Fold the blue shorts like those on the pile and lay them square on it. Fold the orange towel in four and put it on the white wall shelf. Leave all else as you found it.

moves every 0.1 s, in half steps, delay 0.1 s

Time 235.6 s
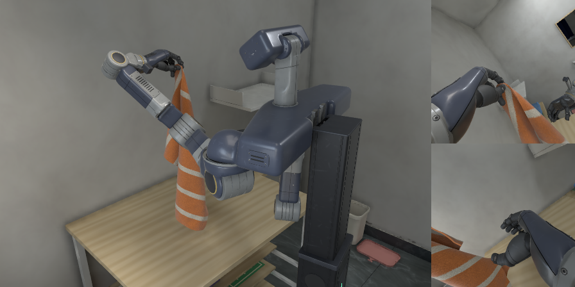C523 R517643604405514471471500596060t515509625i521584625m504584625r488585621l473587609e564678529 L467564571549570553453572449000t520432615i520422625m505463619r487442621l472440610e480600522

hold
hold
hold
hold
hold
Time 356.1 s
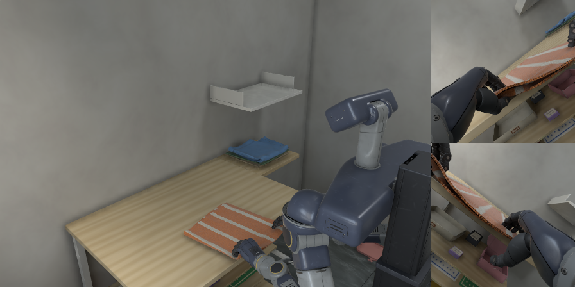C523 R568734563442574535437433538071t515505625i521590626m504591626r488590622l473592608e686700512 L524725526466574558538567436002t515460623i521443625m504444625r487449622l473447609e570703404

R510506493i500495500r500499499 Lt502484494l500501500
R510506493i500495500
R508506495m500495499
Ri500495500r499500500
R503506498 Li500511496r500501500
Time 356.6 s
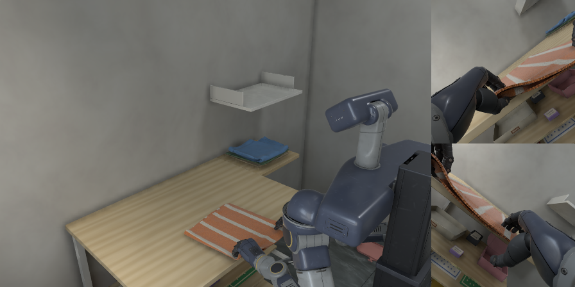C523 R569734562442574535437432538070t515505625i521589626m504589625r487590621l473592608e688698513 L524725526466574558538567436002t516460623i521443625m504444626r487449622l473447609e570703404

Rr500500501
hold
Ri500495500
R502500499
R502492499
R502488499i500496500
R500490500i500498500e497500488
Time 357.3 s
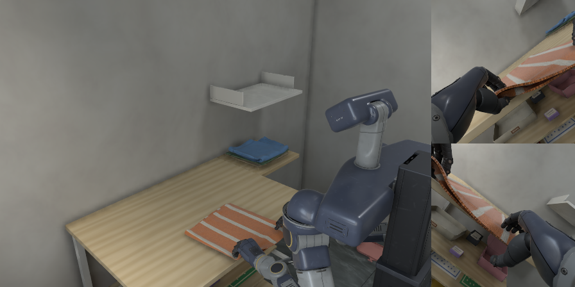C523 R569732562443574534436433538066t515505625i521585626m504586625r487589622l473592608e687698510 L524726526466574558538567436002t516460623i522443625m504444626r487449622l473447609e570703403

R495492503i500501500m499500500
R492496505i500503500m500503500
R487498509i500504500
R482500509
R481500510
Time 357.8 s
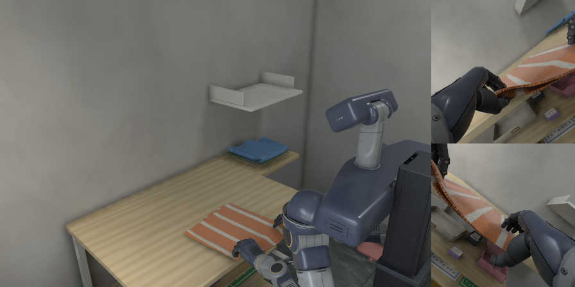C523 R566731564443574534436433538069t515505625i521588626m504588625r487589622l473592608e682701504 L524725526466574558538567436002t516460623i522443625m504444626r487449622l473447609e570703403

R477500513m500501500
R478498514
R482498512
R490500507
hold
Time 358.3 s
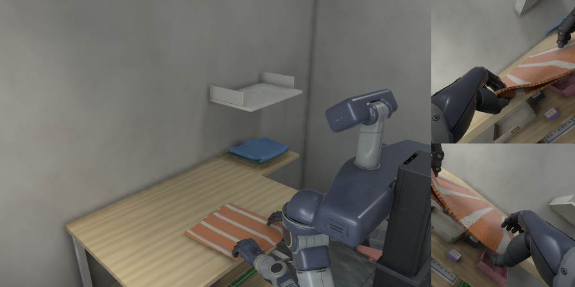C523 R561731567443574534436433538070t515505625i521589626m504589625r487589622l473592608e670706495 L524726526466574558538567436002t516460623i522443625m504444626r487449622l473447609e570703403

hold
hold
R500498500
R498500501t500504500i500496500m500495500r500495500l500492501
R498502501
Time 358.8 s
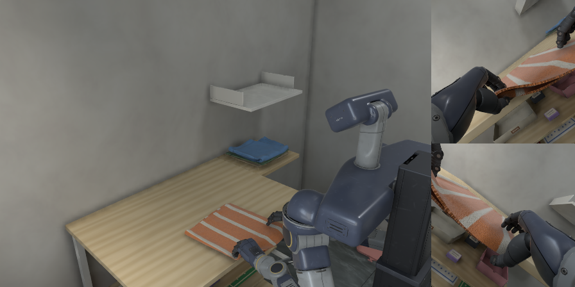C523 R561731567443574534436433538069t515505625i521588626m504589625r488589622l473590609e669706495 L524725526466574558538567436002t516460623i522443625m504444626r487449622l473447609e570703403

R497502499i500496500m500495500
R496498501t500504500i500495500m500495500r500495500l500495500
Ri500495500m500495500r500495500l500495500
R499494498t500503500i500495500m500495500r500495500
R499492496t500504500i500495500m500495500r500495500l500495500
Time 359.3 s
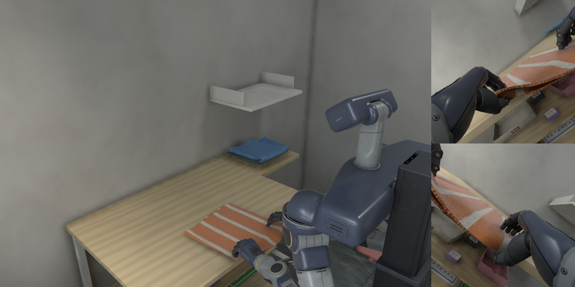C523 R560731567443574534436433538055t515511625i521581626m504581625r488580622l473579609e668706494 L524725526466574558538567436002t516460623i522443625m504444626r487449622l473447609e570703403

R502492496i500495500m500495500r500495500l500495500
R502492496t500504500i500495500m500495500r500495500l500495500
R502492496t500504500i500495500m500495500r500495500l500495500
R505492497t500505500i500494500m500495500r500495500l500495500
R505492497t500505500i500495500m500495500r500494500l500495500
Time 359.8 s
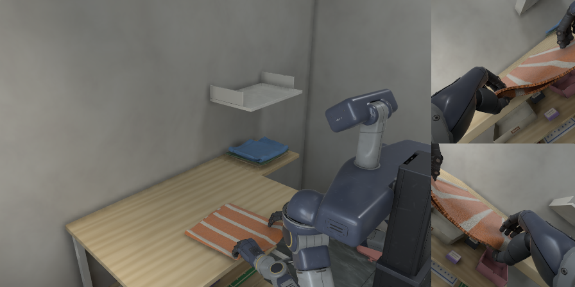C523 R561729566443574534436433538042t515516625i521573626m504573625r488573622l473572609e667705491 L524725526466574558538567436002t516460623i522443625m504444626r487449622l473447609e570703403

R505492497t500505500i500494500m500495500r500494500l500495500
R505492497t500505500i500494500m500495500r500494500l500495500
R505492497t499506500i500494500m500495500r500494500l500495500
R506492498t499506500i500494500m500495500r500494500l500495500e498494489
R506492498t500506500i500494500m500495500r500494500l500495500e499494491
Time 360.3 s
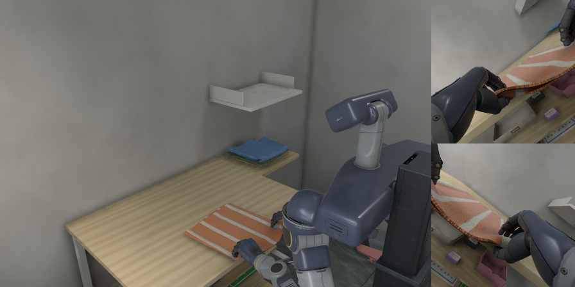C523 R562727565443574534436433538026t515524625i521564626m504565625r488564622l472564609e667704489 L524725526466574558538567436002t516460623i522443625m504444626r487449622l473447609e570703403

R505494497t500506500i500494500m500495500r500494500l500495500e503496493
R505496497t500506500i500494500m500495500r500494500l500495500
R505496497t500506500i500494500m500495500r500494500l500495500 L502498499
R503496498t500506500i500494500m500495500r500494500l500495500
R503498498t500506500i500494500m500495500r500494500l500494500
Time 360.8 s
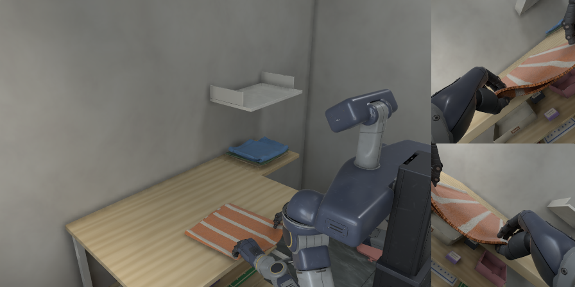C523 R563726564443574534436433538009t515532625i521555626m504558625r488555622l472556609e668703488 L524725526466574558538567436002t516460623i522443625m504444626r487449622l473447609e570703403

R503498498t500506499i500493499m500495500r500494499l500494500
R504498499t500507499i500493498m500495500r500494499l501494500
R503498501t500508499i500493498m500495500
Rt500503499i500497499m500494499
Ri499497499m500493499
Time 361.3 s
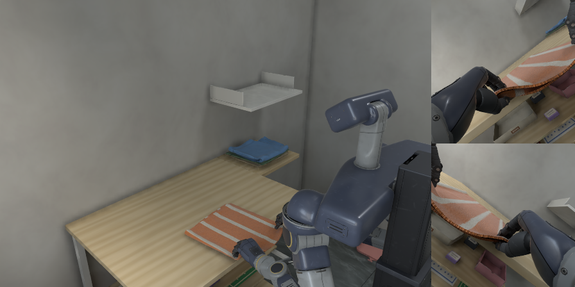C523 R564725564443574534436433538003t515534626i522552626m504552626r487548621l473549609e668702488 L524725526466574558538567436002t516460623i522443625m504444626r487449622l473447609e570703403

Rt501519494i498489496m500495497
Rt504535485i498483492m501492495
Rt506547475i497476488m501489493
hold
Ri498474487
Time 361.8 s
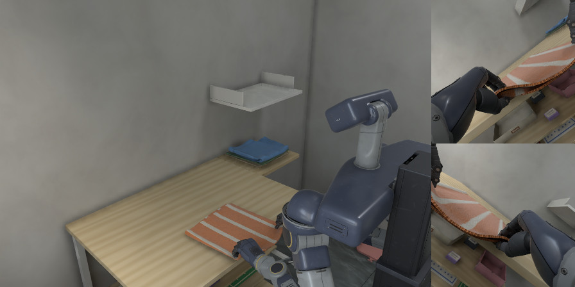C523 R564725564443574534436433538000t514537625i521552626m501550625r487547621l473549609e668702488 L524725526466574558538567436002t516460623i522443625m504444626r487449622l473447609e570703403

hold
R502500499
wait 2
R498492504 L500500500503502501500
R491486508498500497500 L497498499506506501500
R489482512495500496500 L497498499507508503500
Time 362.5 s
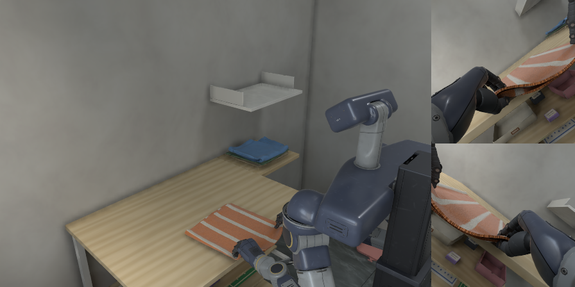C523 R563724565443575534436434539000t515537625i522552626m502550625r487547621l473549609e664703485 L524725526467573560536568437002t516460623i522443625m504444626r487449622l473447609e572703404

R487482513495500496500 L497498499507510503500
R487480513495498496500 L497498502507510500500
R488478515494498494500 L497496502507510500500t501484494
R487478516493500493500e459522515 L497494502508512502500
R484478515493500493500e469528530 L495494503508512502500
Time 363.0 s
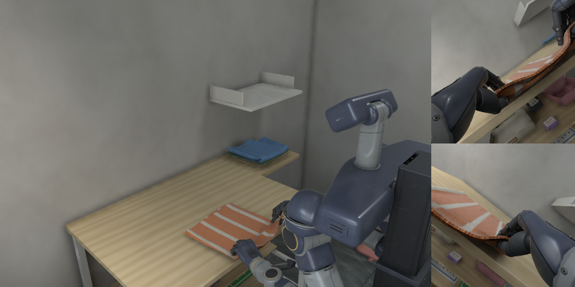C523 R559719569447580529432440542000t515537625i522552626m502550625r487547621l473549609e650707484 L523724526472568568529573438002t516460623i522443626m504444626r487449622l473447609e584704410

R482476517493500493500e468530538 L492492503510512501500m500506497
R483474518492500491500 L491492504511512502500i499512496
R483474518492498491500 L492490505509512503500
R485474517492498491500 L492490505507512500500t501484494
R485476517492500491500 L491488508498506497500r500501500l500501500e471510500
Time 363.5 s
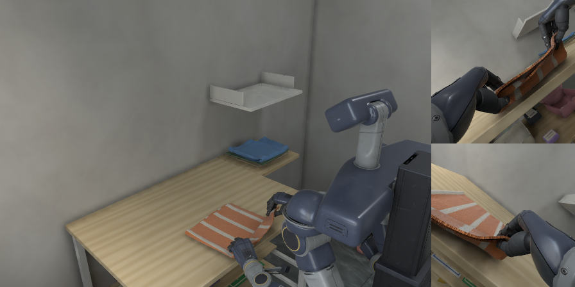C523 R554712573454586522427449546000t515537625i522552626m502550625r487547621l473549609e642716499 L521722528479562576522579442002t516460623i522443626m504444626r487449622l473447609e584707414

R484476515490500492500 L490484511488500493500e455506486
R485478514490498492500 L489478512486496493500e456508491
R489482512492500491500 L488474515488494493500e481516515
R489484512492500491500 L488474515488494493500
R489480512492498491500 L485474517486494493500m501507497
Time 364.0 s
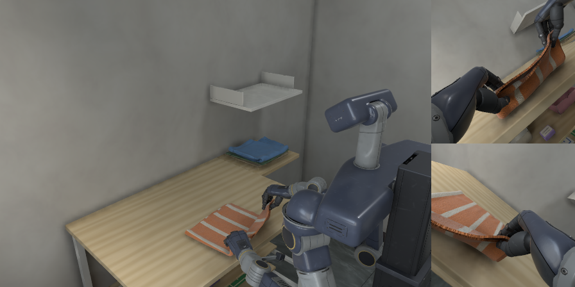C523 R551707577461591514423459549000t515537625i522552626m502550625r487547621l473549609e639722523 L518717532482571568528570434002t516460624i522443626m504444626r487450622l473448609e577711417

R487480513491498489500 L480472518482494490500t501483493
R486480512491500489500 L480472518480494492500
R487480513491500489500 L480474518480492492500
R487480513488500489500e482474593 L481474515481492489500
R487480513488500489500e479468588 L483474514482494488500
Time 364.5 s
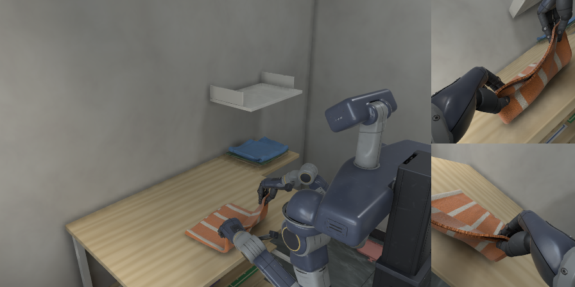C523 R547703580471596505419473552000t515537625i522552626m502550625r487547621l473549609e634718550 L513710536485583554538555425002t516460624i522443626m504444625r487450622l473448609e572719436

R485478514490500488500 L485476514483494489500
R484476513490498488500 L485478514482494490500
R487476513489498490500 L485478514481494489500
R487478513489500490500 L485478514482494488500
R485482514490500488500 L485478514482494488500
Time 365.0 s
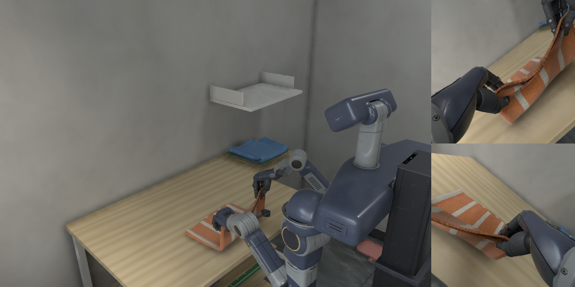C523 R543697584481598495417487554000t515537625i522552626m502550625r487547621l473549609e626708568 L509704540492592538547537420002t516461624i522444626m504445625r487450622l473448609e558721456

R488486510492500491500 L488482510486496490500
R493492504 L496490505492498496500
R500496500499500498500
L502498496500500500500
hold
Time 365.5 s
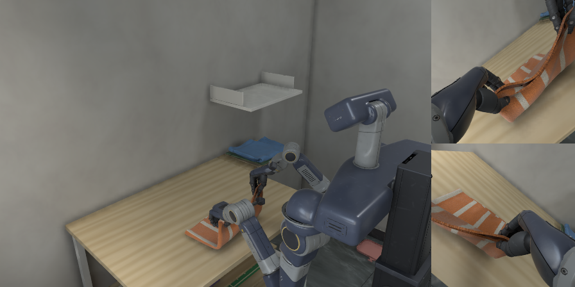C523 R542695585486599491416493554000t515537625i522552626m502549625r487547621l473549609e622704572 L507702542496595532551530419002t516461624i522444626m504445625r487450622l473448609e553720465

hold
hold
hold
R500498500 L497492502495498496500
R499498503499500498500 L493482507491496494500
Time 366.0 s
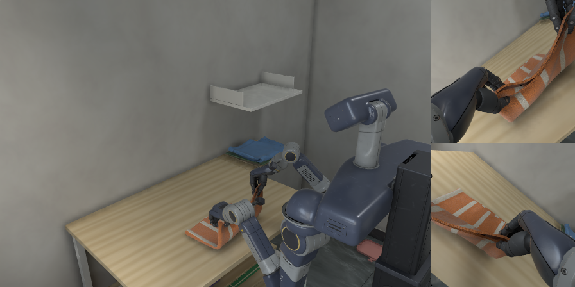C523 R541695586486599491416493554000t515537625i522552626m502549625r487547621l473549609e622704572 L507702542497595531551528419002t516461624i522444626m504445625r487450622l473448609e552720466

R496500505497500495500 L489478512489496490500
R494502506495500496500 L486480512486494490500
R494504506495500496500 L484482513485492488500
R493506507496500493500 L483486514484494487500
R489508509495498492500 L481494515483496485500
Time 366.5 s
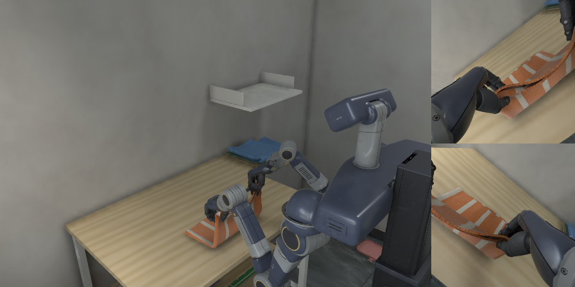C523 R540696588490599487416499554000t515537625i522551626m502549625r487547621l473549609e620702574 L503697545506598518558512419001t516461624i522444626m504445625r487450622l473448609e542713481

R489512512492498491500 L479504516483496485500
R485516514491500489500 L479518519483498485500
R484522515490500488500 L477526520485498484500t502480492i498513495
R480524518490500488500 L474528519485498484500t502476490i498515494m500508497
R480524518488500489500 L476528518485498484500t503472487i498517493m500509496
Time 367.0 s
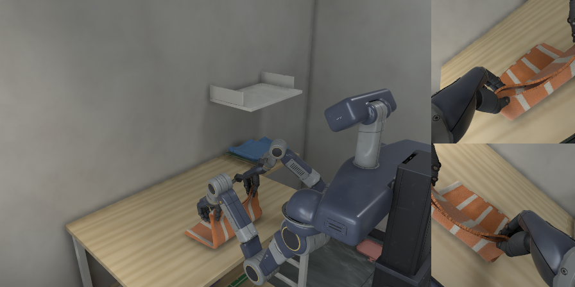C523 R536702592501597477416513553000t515537625i522551626m502549625r487547621l473549609e616698577 L498702550521598503560489420001t515461624i521444626m504445625r487450622l473448609e535707489

R482524519487500487500 L477528520485500484500t504469484i499519492m500510496r500501500
R480526520488500486500 L477526520486500485500t505465481i499522490m501511495l500501500
R480526520490498488500 L478526517490498488500t506462478i500524489m501512494
R482524519491498489500 L479526516491498489500r500501500
R482524517492500491500 L480524518492498491500
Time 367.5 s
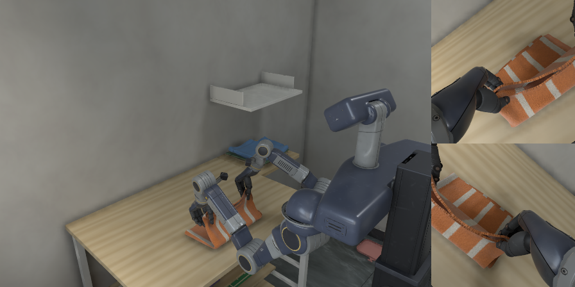C523 R530709597513593466418529549000t515537625i522551626m502549625r487547621l473549609e609692580 L492710556534593491557471423000t515460624i521445626m504446625r487451622l472449609e530701495

R483522518496500493500 L481522515493498493500t506461478
R485522517497500495500 L483520514495500496500
R485520514497500495500 L486518512495500496500
R487516513497500495500 L487516509t506462477l500501500
R490512511498500497500 L488512508498498497500m501512494
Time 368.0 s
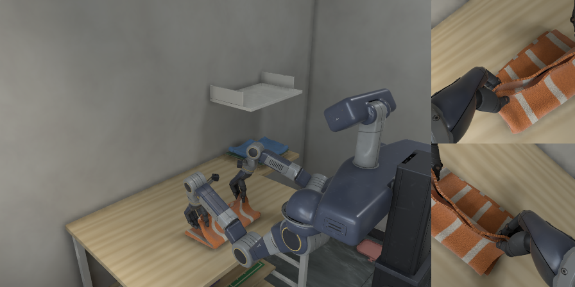C523 R526715601518591462420536547000t515537625i522551626m502549625r487547621l473549609e604688581 L488716560540591486556464425000t515460624i520444626m504446625r487451622l472450609e527697497

R496508505499500498500
L499500498
hold
hold
hold
